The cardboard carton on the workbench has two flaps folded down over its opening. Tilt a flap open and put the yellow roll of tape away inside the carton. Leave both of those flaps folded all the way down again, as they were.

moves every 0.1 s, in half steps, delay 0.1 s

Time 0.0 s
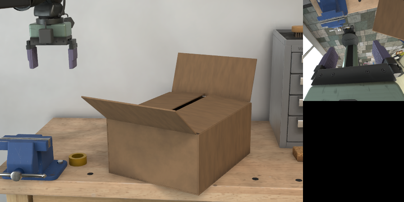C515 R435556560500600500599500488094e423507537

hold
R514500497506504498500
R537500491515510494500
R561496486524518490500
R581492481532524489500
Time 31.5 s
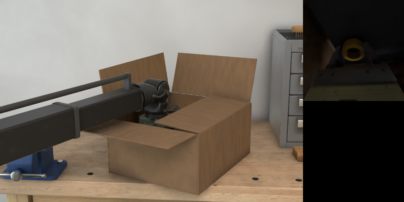C515 R501631601500600500584500445054e486583581

R500506500
R500506500
R500508500
R500508500
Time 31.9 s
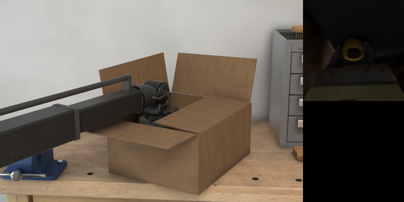C515 R501633601500600500584500445054e486584581

R500500500
hold
hold
hold
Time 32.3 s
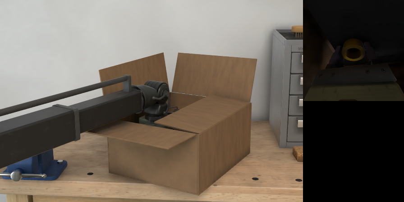C515 R501633601500600500584500445054e486584581

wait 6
R500500500500500500515
hold
hold
hold
hold
R500500500
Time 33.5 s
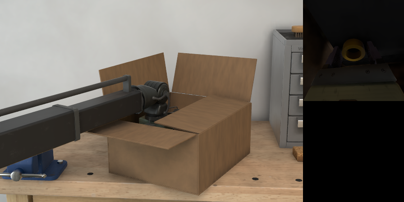C515 R501633601500600500584500445069e486584581

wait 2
R500496500
R500488500e500488500
R500476500e500476500
R500462500e500464500
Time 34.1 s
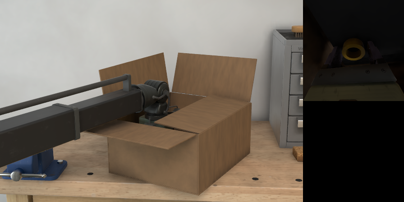C515 R501631601500600500584500445069e486581581

R500452500e500458500
R500442500e500456500
R500444500e500458500
R500442500e500458500
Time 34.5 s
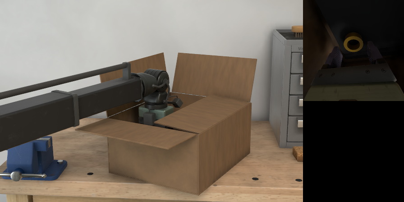C515 R501621601500600500584500445069e486571581

R500444500e500458500
R500444500e500458500
R500442500e500458500
R500444500e500458500
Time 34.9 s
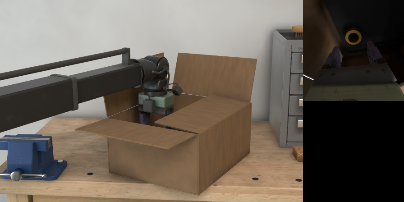C515 R501611601500600500584500445069e486561581

R500446500e500458500
R500444500e500458500
R500444500e500458500
R500450500e500458500
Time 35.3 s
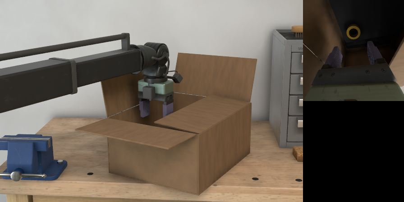C515 R501601601500600500584500445069e486551581

R500462500e500462500
R500480500e500480500
hold
hold
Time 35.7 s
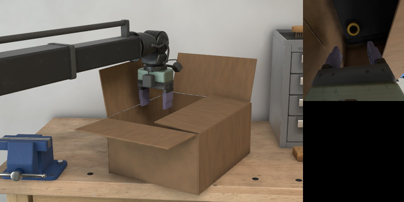C515 R501595601500600500584500445069e486546581

hold
hold
R504498500495498487505
R510496498491498471514
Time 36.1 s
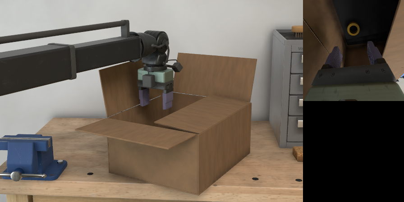C515 R502595601504600499584496446069e485546582

R513490495485498458500
R517482493481496452523
R519470494477494449500
R524460490475496450513
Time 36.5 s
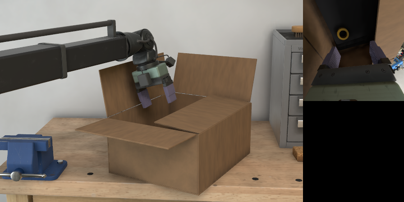C515 R505591600537592487578461451092e473546586

R530450488475496450500
R534442488475494448500
R536434492477496447500
R535426495478496446500
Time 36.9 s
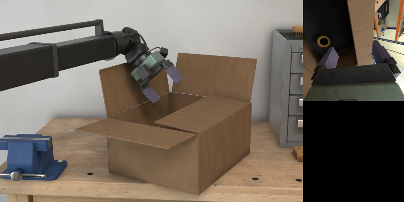C515 R512579598569567474558427464093e466546589

R527418498478496446500
R516414502480498445500
R498408512480498445500
R480406519480498445500
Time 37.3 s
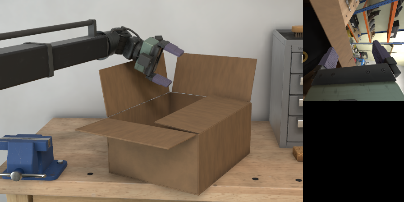C515 R516561598590531468524406477093e460546592

R452410530480496450500
R427422542481494458500
R409442552482494471500
R403464558483494483500
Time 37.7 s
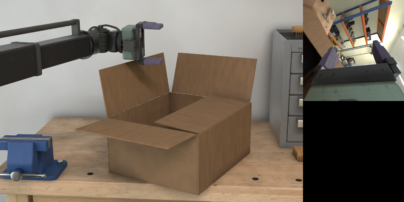C515 R501546607595499470496400491093e444546599

R401484564483492496500
R402500563487490505500
R417520555497492514500
R441540541509496522500
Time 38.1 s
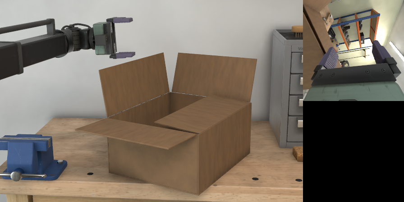C515 R480546620597499476499400499093e425546608

R489560509520498533500
R538570476524500538500
R573548451518500527500
R590524440508498514500
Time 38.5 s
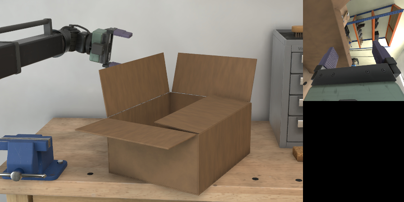C515 R486558617595524479521403485093e431546604

R593524437507500512500
R591538437512500519500
R585556442521500530500
R574566449526500539500
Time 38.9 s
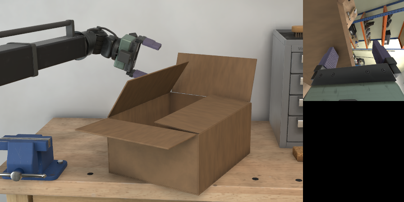C515 R506566604590540482536410476093e451546590

R560570461529500545500
R545568471529500546500
R530556479527498541500
R520542485522498534500
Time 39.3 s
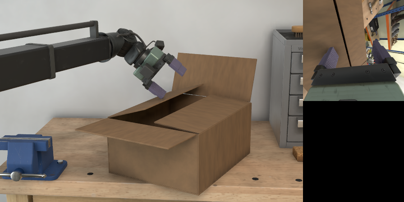C515 R517580597572570494562433459093e468546579

R513536490518500529500
R510530494518500527500
R509526494517500526500
R507522495516500524500
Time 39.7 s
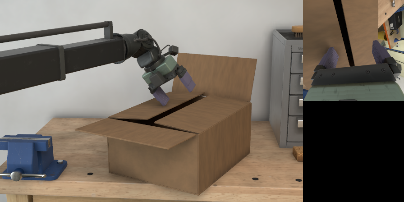C515 R519587595555583505574454451093e477546573

R507516495513500521500
R505512496511500517500
R503508497507500512500
R502506499504500505500
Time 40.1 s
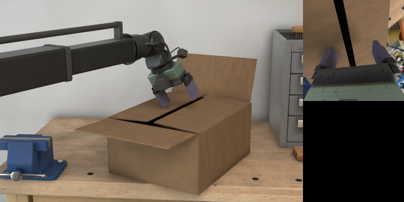C515 R520590594543589513579469448093e483546569

R500502500501500502500
hold
hold
hold
R481498484511500500500
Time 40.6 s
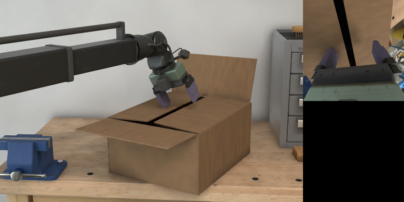C515 R520590594542590513580471447093e484546569

R459494467524500501500
R436488444531498503500
R427486430535498506500
R426490418529498508500
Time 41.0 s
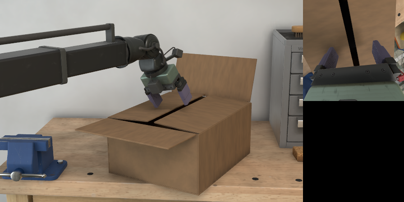C515 R510588585540587531580483443093e472546548

R427494409518496508500
R430498405509496505500
R433500404506496504500
R433500402
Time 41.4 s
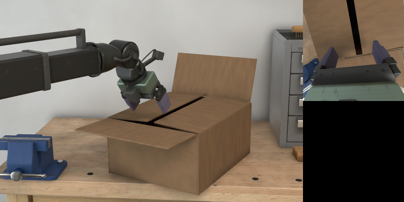C515 R494587565535584543582495443093e458546523

R434500401501498504500
R434498401501498504500
R436500405
R443502413501500502500
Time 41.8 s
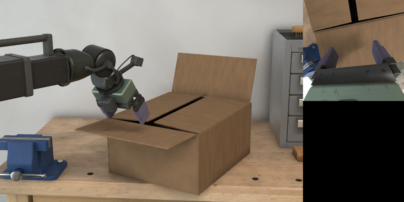C515 R480587543532583545583498444093e444546501

R453502426501498504500
R466502449
R480502471
R493502488
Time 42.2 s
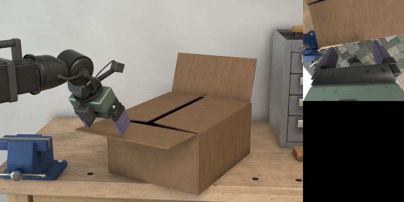C515 R470587529531583547584500445093e436546489

R499502496
hold
hold
hold
R500510500e502510499
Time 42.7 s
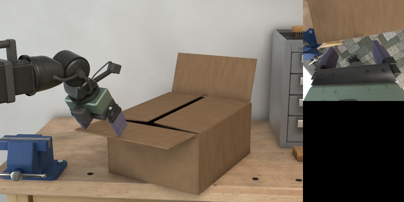C515 R470587528531583546584500445093e436546489

R500526500e502526499
R500542500e503538501
R500552500e503544503
R500556500e504544505
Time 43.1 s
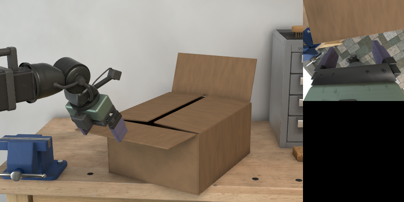C515 R470593528530583546584500445093e436554489

R500556500e504542505
R500554500e503542501
R500546500504500499500e499542498
R500530500e498534494
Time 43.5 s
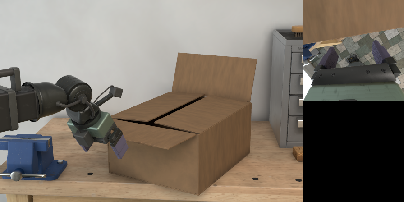C515 R470604528530584545584500445093e436564489

hold
hold
hold
hold
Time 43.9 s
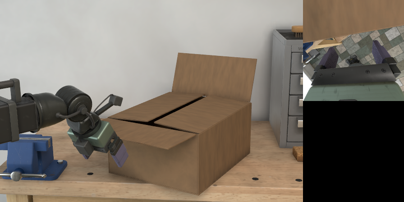C515 R470606528530583546584500445093e436566489

R510504513495500504500
R518508527493500505500
R523500536502500499500
R523488536511500491500
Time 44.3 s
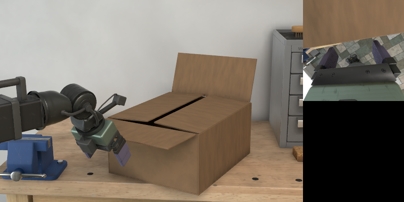C515 R472607532529585544584500445093e440566494

R519478525518500486500
R512470514524500484500
R506466510526500483500
R506462510526500483500
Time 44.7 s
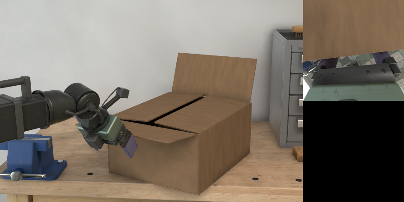C515 R476602537537574556584500445093e439566493

R509460511526500483500
R509458511526500483500
R509456516526500483500
R509454518526500483500
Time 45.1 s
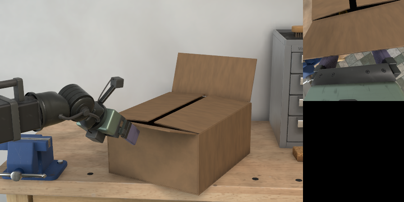C515 R478593540545557569584500445093e437566490

R511458517524500484500
R510464515520500485500
R507472512513500490500
R506484509509500494500
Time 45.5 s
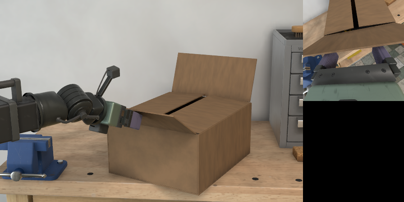C515 R480585543551540576583500445093e436566490

R503492503
R501498502
R498500501502500499500
hold
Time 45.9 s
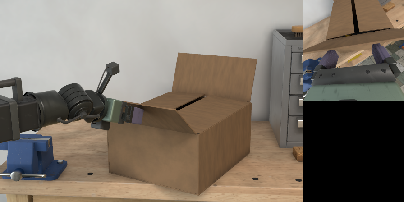C515 R480584544551537577583500445093e437566490

R500500500
R499502498498500501500
R490520487488500507500
R481542473478498515500
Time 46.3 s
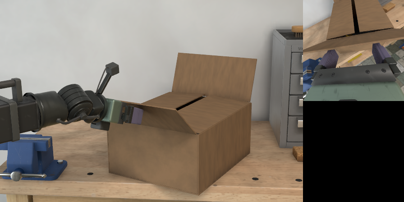C515 R480585544551539577583500445093e436566489

R471558455467500524500
R464570441459500527500
R455570432455500529500
R454566428455500529500
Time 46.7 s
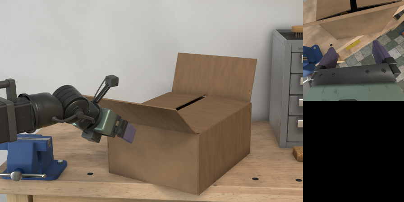C515 R473597533541565564584500446093e433566485

R455554432459500527500
R461542440464500523500
R471526455474500517500
R482514473485500510500
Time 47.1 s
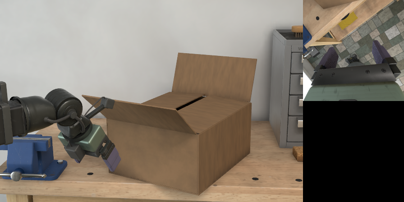C515 R464608519528586543584500446093e431566482

R493508488491500506500
hold
hold
hold
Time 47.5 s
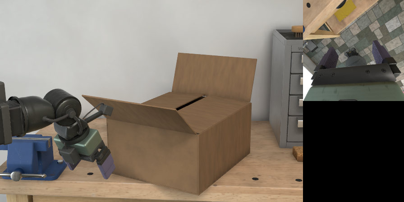C515 R462609516525589538584500445093e431566482

hold
hold
hold
hold
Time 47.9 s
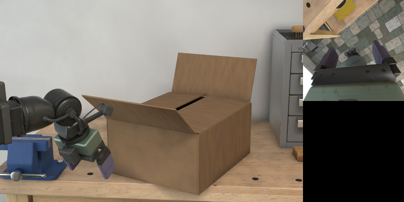C515 R462609516525589538584500445093e431566482

hold
hold
hold
hold
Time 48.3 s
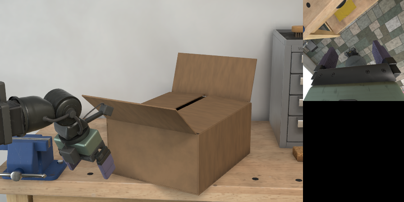C515 R462609516525589538584500445093e431566482

done
